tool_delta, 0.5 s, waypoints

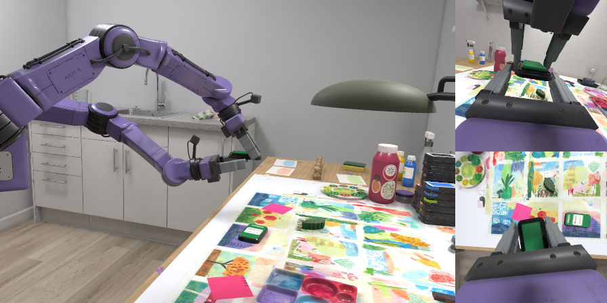R 89 209 1071, 57 82 -5, -10 0 -100, 55. L 56 238 1073, 97 -24 -9, -10 0 -100, 78. Camera 395, 1 19 98, 100 -5 0

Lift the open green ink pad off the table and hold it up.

R496500497499500500490 L500500500
